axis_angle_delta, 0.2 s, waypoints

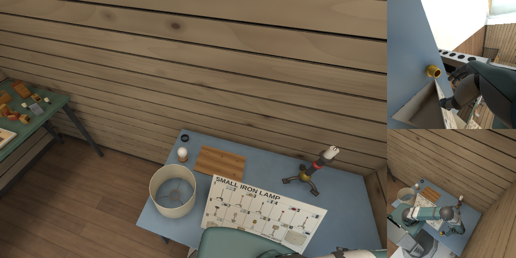R 222 -280 892, 35 65 -68, -93 14 -34, 51, tips 15 14 125, 23 80 126, 6 80 125. Base. Camera 12 197 1693, 60 20 -78, 32 -95 0

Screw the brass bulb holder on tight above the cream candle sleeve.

position: -2.8 1.5 -3.5; rotation: 0.31 0.71 -0.63 18.5; gripper: 5.1; thumb: 0.0 0.0 0.0; index: 0.0 0.0 0.0; middle: 0.0 0.0 0.0
base: 0.0 0.0 0.0
